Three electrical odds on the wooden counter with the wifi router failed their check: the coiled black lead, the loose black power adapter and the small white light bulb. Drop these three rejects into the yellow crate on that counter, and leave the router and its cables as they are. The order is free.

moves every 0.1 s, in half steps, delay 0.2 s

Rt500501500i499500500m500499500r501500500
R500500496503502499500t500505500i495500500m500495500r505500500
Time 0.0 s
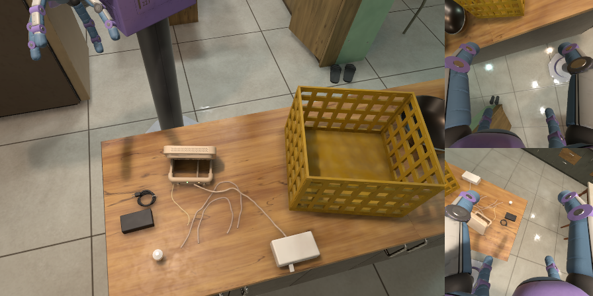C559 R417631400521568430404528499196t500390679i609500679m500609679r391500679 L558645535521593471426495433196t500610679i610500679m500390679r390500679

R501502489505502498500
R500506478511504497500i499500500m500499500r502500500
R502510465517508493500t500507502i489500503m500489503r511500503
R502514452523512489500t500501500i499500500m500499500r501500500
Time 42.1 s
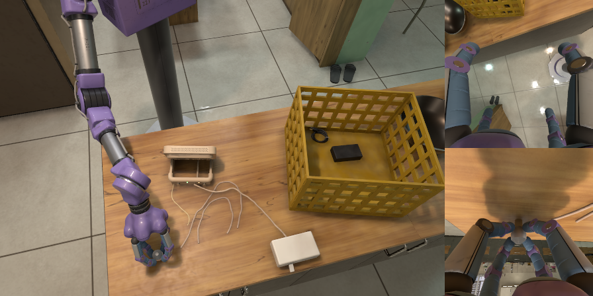C559 R458756305520582447586459469029t500475679i524500679m500523679r476500679 L558645535521593471426495433196t500610679i610500679m500390679r390500679

Rt500510495
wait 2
R504494502498498499500
R509486505
R521476508499496502500
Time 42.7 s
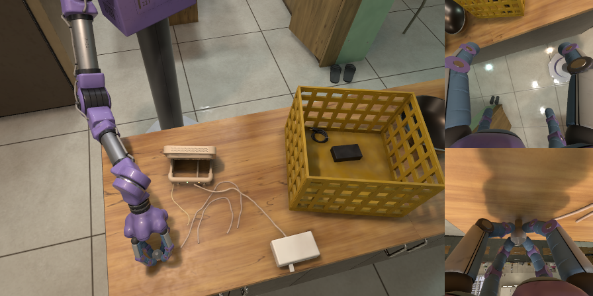C559 R458756305520582446586459469027t500476678i523500679m500522678r476500678 L558645535521593471426495433196t500610679i610500679m500390679r390500679

R530464511499492502500
R542452515499490502500
R553442520499488502500
R567434527499486502500
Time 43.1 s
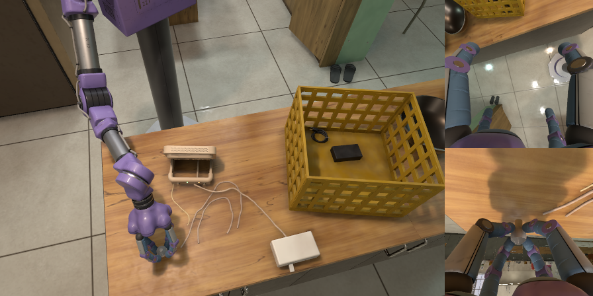C559 R463750307521582446588460474027t500476678i523500679m500522678r476500678 L558645535521593471426495433196t500610679i610500679m500390679r390500679

R572430530497486501500
R579430534497484501500
R583434536497484501500
R586438539499484502500
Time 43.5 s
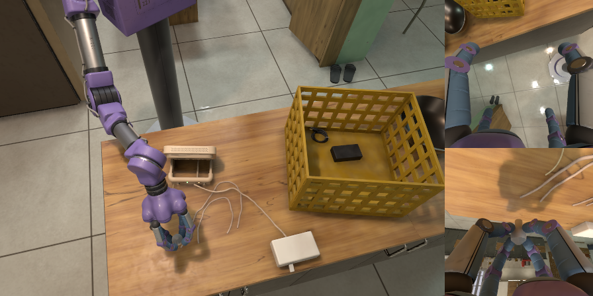C559 R477736313526581447590460483027t500476678i523500679m500522678r476500678 L558645535521593471426495433196t500610679i610500679m500390679r390500679

R587442540500484500500
R589444541500484500500
R589446541497484501500
R588446543497484501500
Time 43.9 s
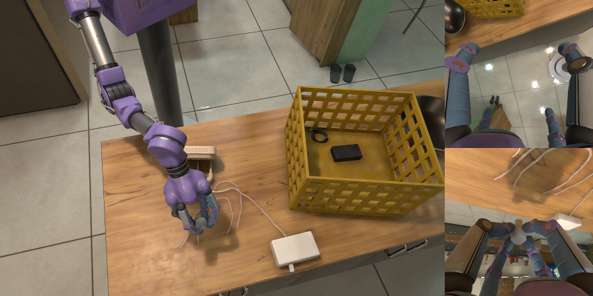C559 R495723321532581450592461494027t500476678i523500679m500522678r476500678 L558645535521593471426495433196t500610679i610500679m500390679r390500679

R590446544498484499500
R590446544500484500500
R587446544498484499500
R586446546498484499500
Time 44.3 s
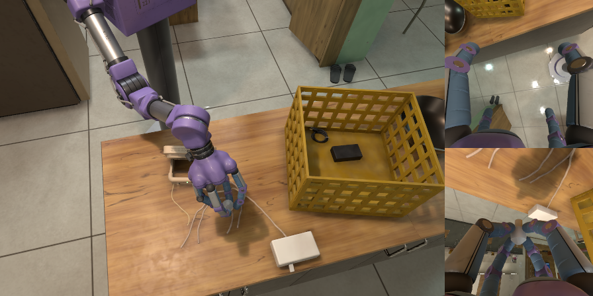C559 R515712330537580453592461506027t500476678i523500679m500522678r476500678 L558645535521593471426495433196t500610679i610500679m500390679r390500679

R586448546498484499500
R588446547498484499500
R587448549498484499500
R587448549496484498500
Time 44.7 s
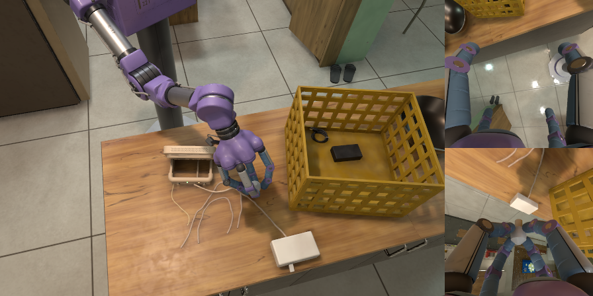C559 R533700340542579456590461517027t500476678i523500679m500522678r476500678 L558645535521593471426495433196t500610679i610500679m500390679r390500679

R589452550496484498500
R590456553496482498500
R589460554498482499500i485499492m501486493
R590468557499482497500
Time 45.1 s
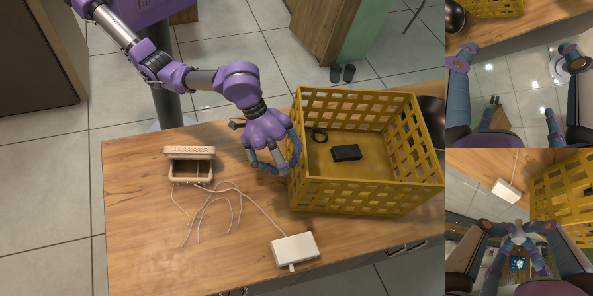C559 R552690351548578460588461528027t500476678i523500679m500522678r476500678 L558645535521593471426495433196t500610679i610500679m500390679r390500679

R592474558497482496500
R593488561496482495500
R592498562497482496500
R591512564497482496500
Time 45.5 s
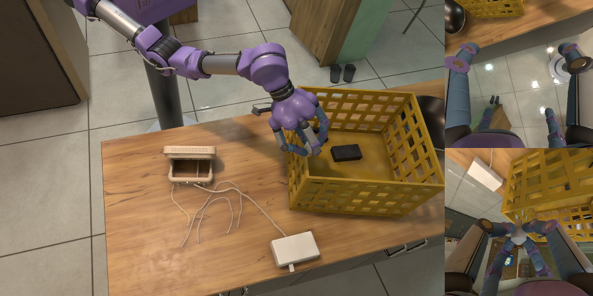C559 R572683363554577465583460540027t500476678i523499679m500522678r477500678 L558645535521593471426495433196t500610679i610500679m500390679r390500679

R586520564497482496500
R580532563497482496500
R570538560498482495500
R558544554498482495500
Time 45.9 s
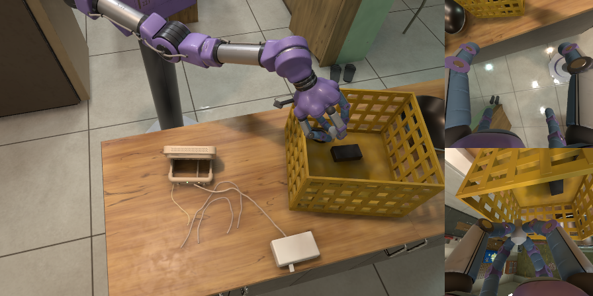C559 R591686377559575471576460551027t500476678i523499679m500522678r477500678 L558645535521593471426495433196t500610679i610500679m500390679r390500679

R545548548497482496500
R532548539498484499500
R520546531500486500500
R511540519502488501500
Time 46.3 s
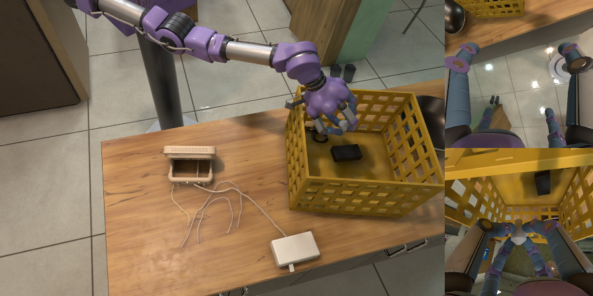C559 R602695388564574478568459561027t500476678i523499679m500522678r477500678 L558645535521593471426495433196t500610679i610500679m500390679r390500679

R504536513502490501500
R501524507r513499494
R500518504500496500500
hold
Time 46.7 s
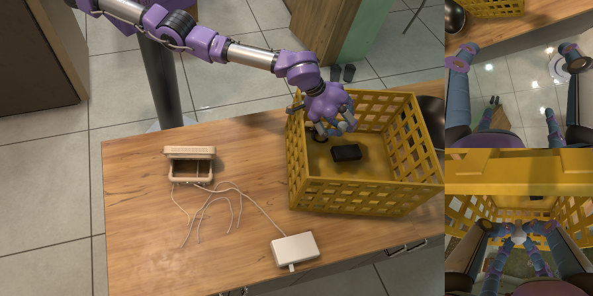C559 R605703393565574484563460566027t500476678i523499679m500522678r477500678 L558645535521593471426495433196t500610679i610500679m500390679r390500679

R500502500
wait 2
Rt500505498i492500496m500493497r507500497
Rt500501500i499500500m500499500r501500500
Rt500498500i502500500m500502500r498500500
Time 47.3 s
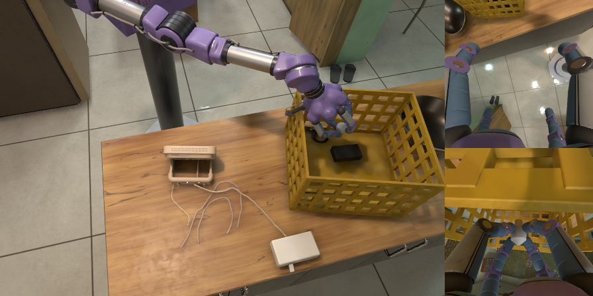C559 R605705393565574484562460567028t500475678i524499679m500522678r476500678 L558645535521593471426495433196t500610679i610500679m500390679r390500679

Rt500496500i504500500m500504500r496500500
Rt500490499i511500499m500512499r489500499
Rt500481500i520500500m500520500r481500500
Rt500486500i516500500m500517500r484500500
Ri509501500
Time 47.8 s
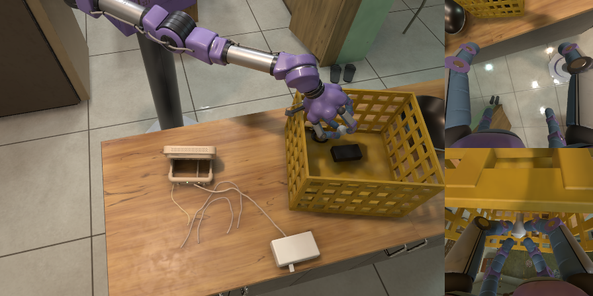C559 R605705393565574484562460567043t500467678i531499678m500530678r469500678 L558645535521593471426495433196t500610679i610500679m500390679r390500679

hold
hold
R500496500
R500490500502502501500
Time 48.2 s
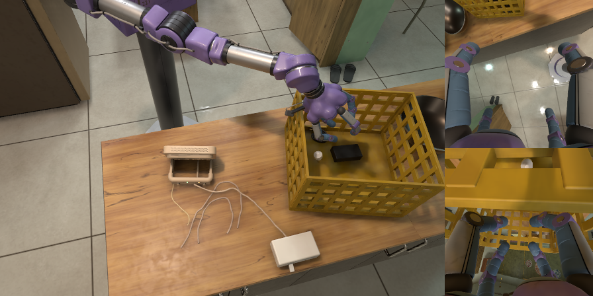C559 R605705393565574484562460567068t500456679i543500679m500544679r456500678 L558645535521593471426495433196t500610679i610500679m500390679r390500679

R501476498502504501500
R497460496504508502500
R488444494507512504500
R471436492508516511500
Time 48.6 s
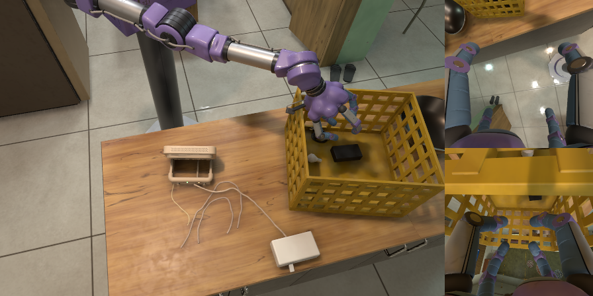C559 R605702393565575484564459565069t500456679i543500679m500544679r456500678 L558645535521593471426495433196t500610679i610500679m500390679r390500679

R461432489508518515500
R455432491510520516500
R454438493510520516500
R458446494508518515500
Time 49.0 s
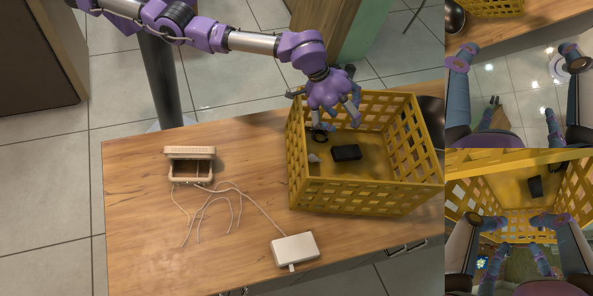C559 R599688391557580481574461555069t500456679i543500679m500544679r456500678 L558645535521593471426495433196t500610679i610500679m500390679r390500679

R464458495507514513500
R471466496504510509500
R479476498504506506500
R487484500502504505500
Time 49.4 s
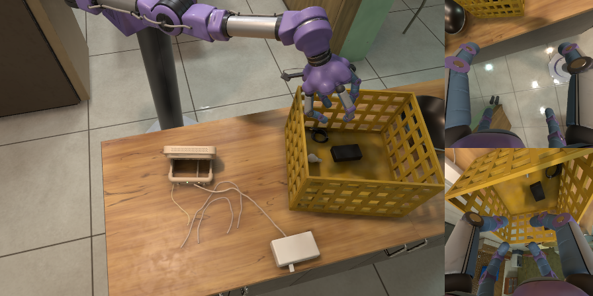C559 R590678389547586479583465543069t500456679i543500679m500544679r456500678 L558645535521593471426495433196t500610679i610500679m500390679r390500679

R493492501
hold
hold
hold
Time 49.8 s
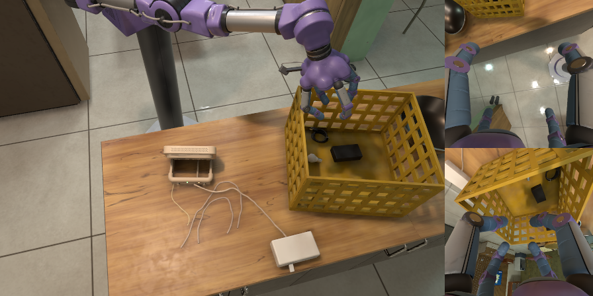C559 R588675389544587479585467541069t500456679i543500679m500544679r456500678 L558645535521593471426495433196t500610679i610500679m500390679r390500679

R498498499500502500500
hold
R500500500
hold
hold
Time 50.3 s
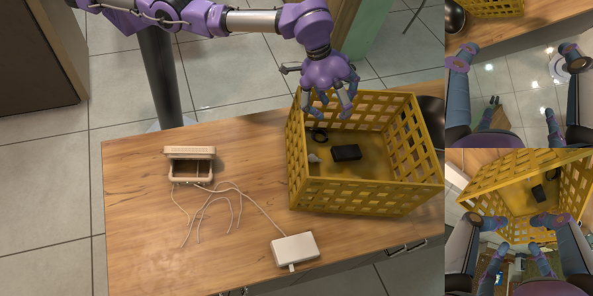C559 R587675389543587479586467540069t500456679i543500679m500544679r456500678 L558645535521593471426495433196t500610679i610500679m500390679r390500679

hold
hold
hold
hold
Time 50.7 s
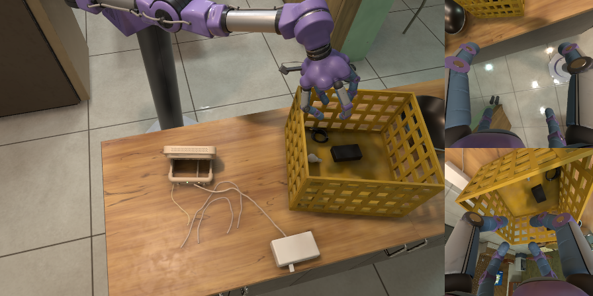C559 R587675389544587479586467540069t500456679i543500679m500544679r456500678 L558645535521593471426495433196t500610679i610500679m500390679r390500679

hold
hold
hold
hold
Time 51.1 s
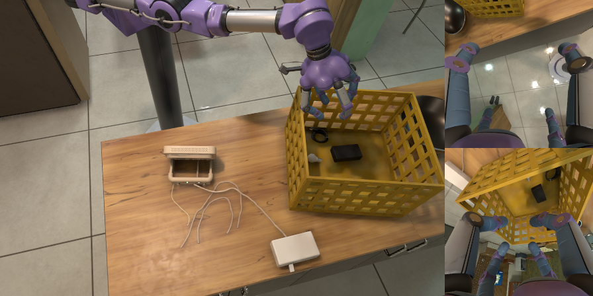C559 R587675389544587479586467540069t500456679i543500679m500544679r456500678 L558645535521593471426495433196t500610679i610500679m500390679r390500679

done
